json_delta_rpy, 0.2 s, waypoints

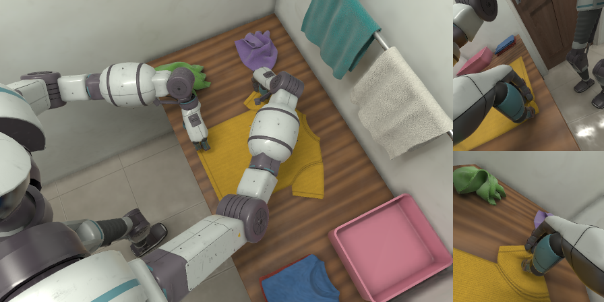R 771 160 22, 1 2 -100, 30 95 2, 26, tips 21 33 153, 30 79 155, 6 79 155. L 452 142 21, -1 -2 -100, 16 99 -2, 17, tips 21 -37 153, 30 -75 155, 6 -75 154. Base. Camera 280 -268 1148, 20 26 -94, 80 -60 0

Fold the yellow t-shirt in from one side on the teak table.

{"right": {"position": {"x": -0.2, "y": -3.6, "z": -3.0}, "rotation": {"roll": 0.1, "pitch": 0.0, "yaw": 0.0}, "grip": 0.15, "thumb": {"thumb_x": 0.0, "thumb_y": 4.0, "thumb_z": 0.0}, "index": {"index_x": 0.0, "index_y": -6.0, "index_z": 0.0}, "middle": {"middle_x": 0.0, "middle_y": -5.0, "middle_z": 0.0}}, "left": {"position": {"x": -1.1, "y": -3.1, "z": -3.0}, "rotation": {"roll": -0.4, "pitch": 0.2, "yaw": -0.1}, "grip": 0.07, "thumb": {"thumb_x": -0.1, "thumb_y": -5.2, "thumb_z": -0.5}, "index": {"index_x": 0.0, "index_y": 5.0, "index_z": 0.0}, "middle": {"middle_x": 0.0, "middle_y": 5.0, "middle_z": 0.0}}, "base": {"forward": -0.1, "left": -0.1, "turn_left": 0.0}}
